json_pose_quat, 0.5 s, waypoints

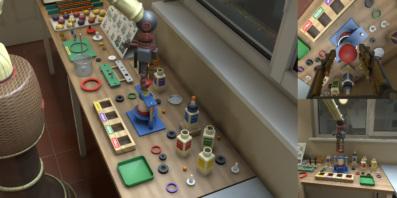R 661 -67 1085, 0 0 -100, 39 92 0, 62. Base. Camera 516 -1274 2001, 10 76 -64, 99 -12 1
{"arm": {"position": [0.661, -0.067, 1.085], "rotation": [0.002, -0.200, -0.980, -0.001], "gripper": 0.062}, "base": [0.000, 0.000, 0.000]}

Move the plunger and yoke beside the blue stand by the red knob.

{"arm": {"position": [0.661, -0.066, 1.085], "rotation": [0.001, -0.198, -0.980, -0.001], "gripper": 0.038}}
